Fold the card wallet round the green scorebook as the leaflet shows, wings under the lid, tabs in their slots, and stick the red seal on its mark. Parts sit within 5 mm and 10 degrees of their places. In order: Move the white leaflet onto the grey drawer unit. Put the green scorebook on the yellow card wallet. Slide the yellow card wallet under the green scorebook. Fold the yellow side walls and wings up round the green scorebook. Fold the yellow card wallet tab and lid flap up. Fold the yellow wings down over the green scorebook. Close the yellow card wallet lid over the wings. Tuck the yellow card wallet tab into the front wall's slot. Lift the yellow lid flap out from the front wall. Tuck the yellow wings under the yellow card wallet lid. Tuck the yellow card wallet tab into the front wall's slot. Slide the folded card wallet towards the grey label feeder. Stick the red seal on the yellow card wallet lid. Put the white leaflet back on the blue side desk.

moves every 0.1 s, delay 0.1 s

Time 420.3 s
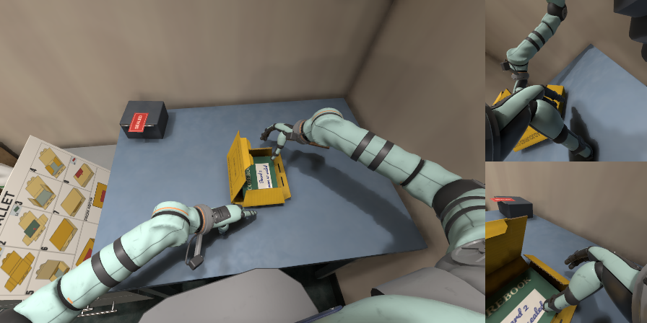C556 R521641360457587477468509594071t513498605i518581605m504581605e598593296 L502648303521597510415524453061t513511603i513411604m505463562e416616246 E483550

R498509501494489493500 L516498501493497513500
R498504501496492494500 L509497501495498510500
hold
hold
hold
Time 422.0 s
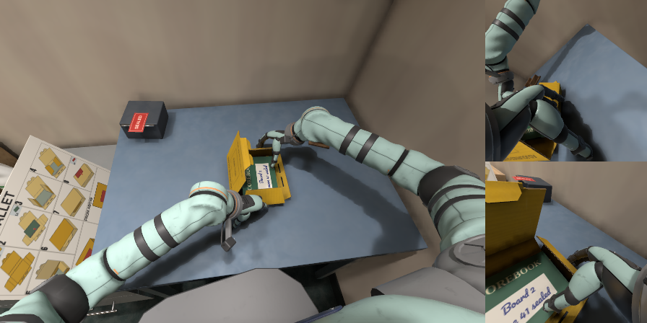C556 R520646355469589466457519588071t513498605i518582605m504581605e596592298 L508648310504600502414505449061t513511603i513411604m505463562e426613256 E483550

R500494490 L498494507
R500495491 L498495507
R500497492i500498501 L498497506500499500500
R500498494 L499498504
R500498496i501496501 L499498502
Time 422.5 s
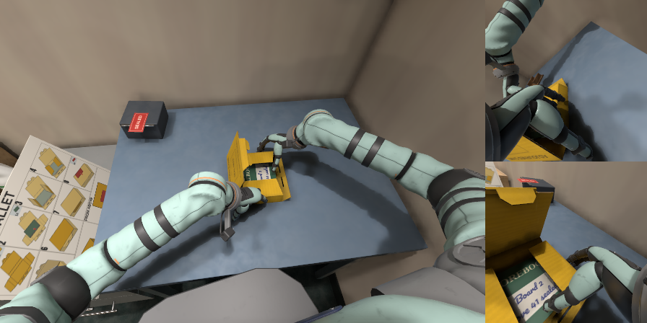C556 R521645352469589466457519588072t513498605i517583605m504581605e599591296 L507647313504600502415505448060t513511603i514412604m505463562e426611259 E483550

R500498497
Ri501496501m500499500 Li498498499
hold
Ri500496501
Ri500496500
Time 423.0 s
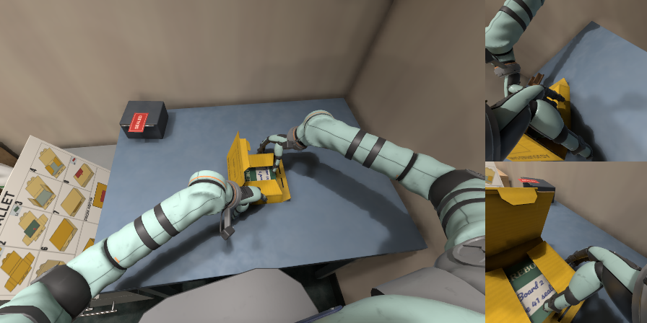C556 R521645351469589466457519588071t513498605i518582606m504581605e599591296 L507647314504600502415505448061t513511603i513411604m505463562e426611259 E483550

Ri500496500
Ri500496500
hold
hold
R500501497506500503500 Li498498499
